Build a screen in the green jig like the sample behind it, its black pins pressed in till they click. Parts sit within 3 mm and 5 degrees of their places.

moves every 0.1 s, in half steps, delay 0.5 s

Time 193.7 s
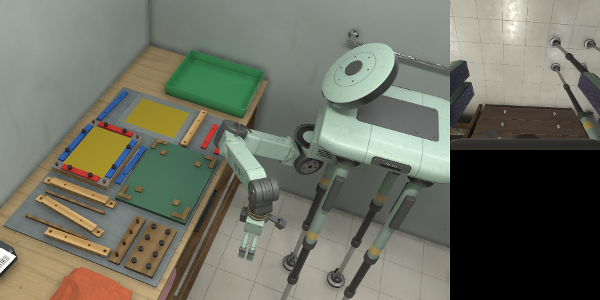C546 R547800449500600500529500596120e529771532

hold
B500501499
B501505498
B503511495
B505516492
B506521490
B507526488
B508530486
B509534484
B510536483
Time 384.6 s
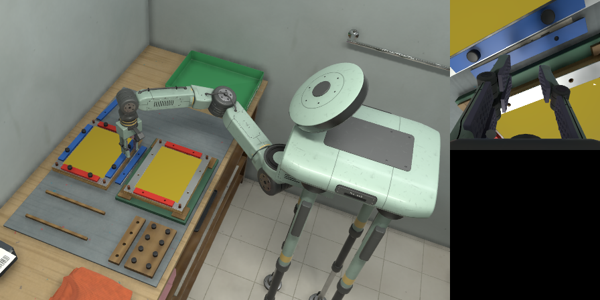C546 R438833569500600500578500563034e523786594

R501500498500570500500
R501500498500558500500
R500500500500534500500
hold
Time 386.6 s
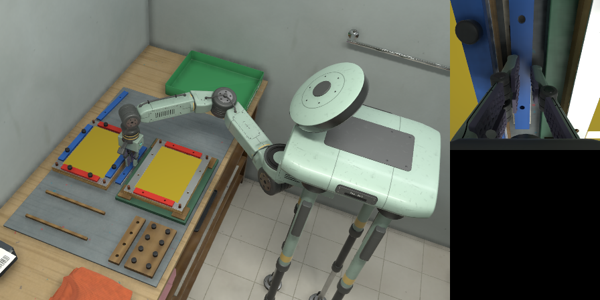C546 R438851569499600500593501463013e525790597

R512508533e514496508
R512508533e514498508
R511508531
R512508533
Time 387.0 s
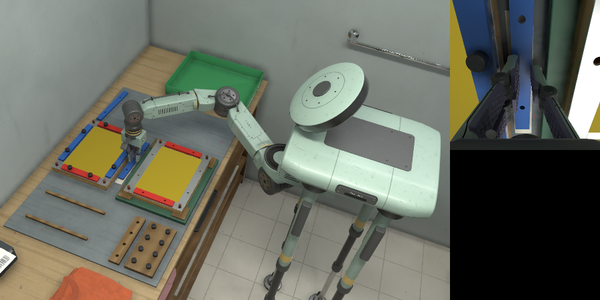C546 R440851576499600500593501463013e528790599

R512508533
R509508530
R507506524
R505500516
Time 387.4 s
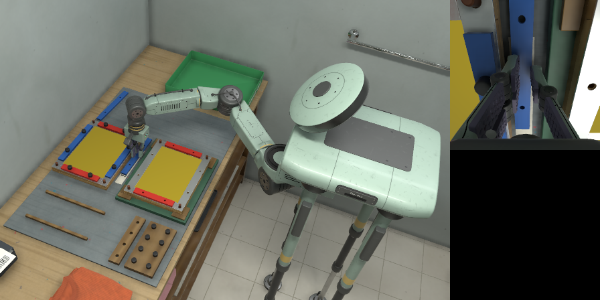C546 R442851582499600500593501463013e531790601

R503492511501500498519
R506486519
R512482533e513490505
R516484542e519490508
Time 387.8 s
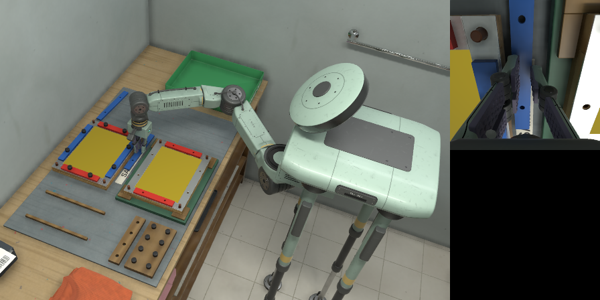C546 R444851588499600500593501463013e534791603

R512484545e515492506
R512484545e515494506
R514486546e515496506
R515486544e515496506
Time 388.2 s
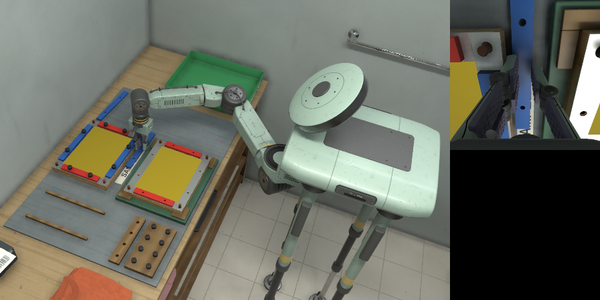C546 R446850592500600501593500463018e535790603

R512486541e512496504
R507490524
hold
R500500500500500500500
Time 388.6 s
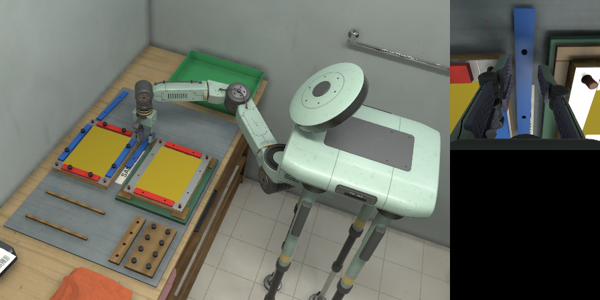C546 R449846601500600500593500463032e539789605

hold
R500498500
R500478500500492500500
R500460500500482500500
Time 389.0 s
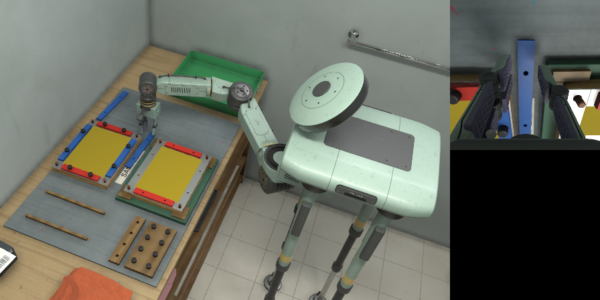C546 R451844609500600500593500463032e541788606

R500466500500462500500
R500484500500442500500e496498498
R500496500498434499500e498502499
R500494500500430500500
R498494499500432500500
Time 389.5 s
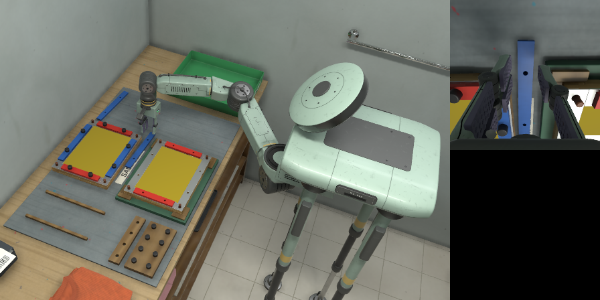C546 R451842609500600500594500465032e541787605

R498496499500432500500
R501496498500432500500e497504501
R501496498500430500500
R500496500500432500500
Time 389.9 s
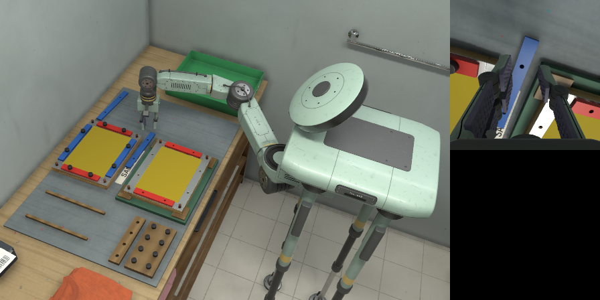C546 R451837609500600500600500502032e541786605

R498496499500430500500e496502500
R498496499500430500500
R499496497500430500500
R499498497500432500500e500504500
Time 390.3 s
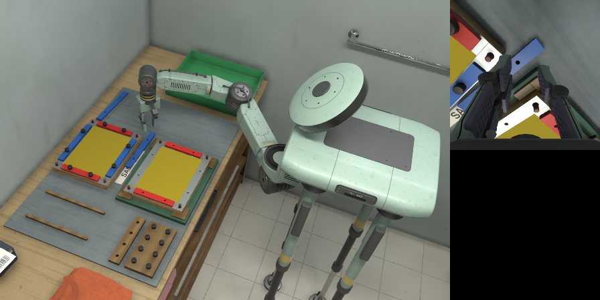C546 R451836609500600500586500551032e540788605

R498496499500430500500
R500494500500432500500
R499496497500430500500e498502499
R499498497502430501500
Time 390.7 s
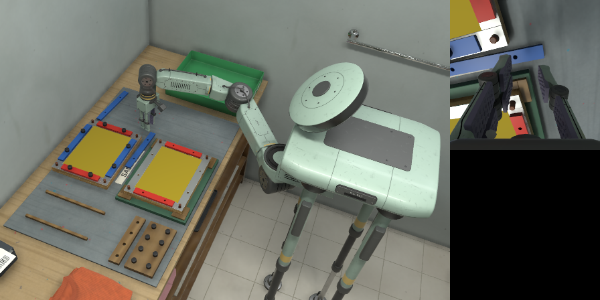C546 R451835609500600500550500587032e540789605

R499496497502432501500
R499496497500432500500
R497498496500430500500e494500499
R498500495501432498500
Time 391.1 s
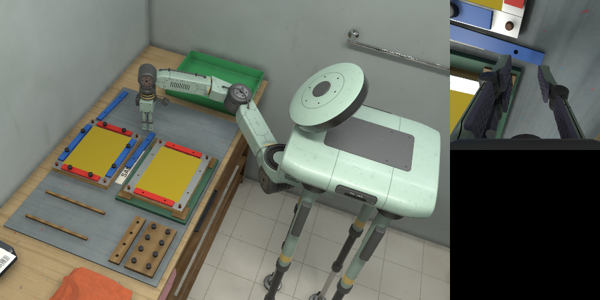C546 R451834608500600500501500600032e539791605

R498500495500432500500
R497500494500432500500
R497500494500436500500e498502499
R497500496500460500500
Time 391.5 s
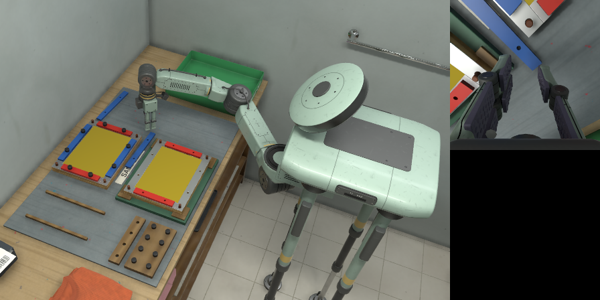C546 R451833608500600500452500588032e539792606

R500500500500486500500
hold
hold
R498520499
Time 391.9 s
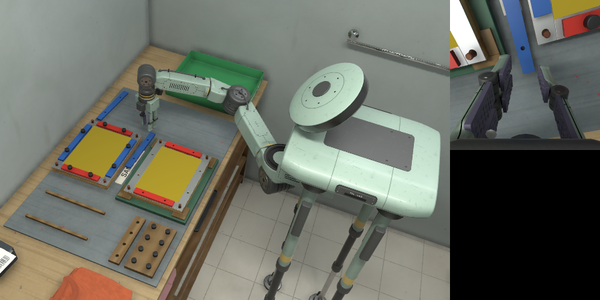C546 R450833607500600500415500553032e538793605

R499542497500502500500
R501552498
R500550500
R500550500e508520506
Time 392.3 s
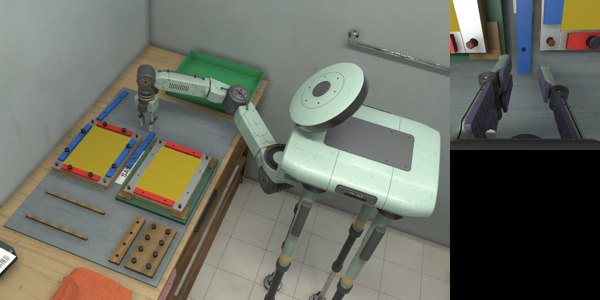C546 R450833606500600500407500536032e538793605

R500550500
R500542500
R500536500500500500490
R503518499
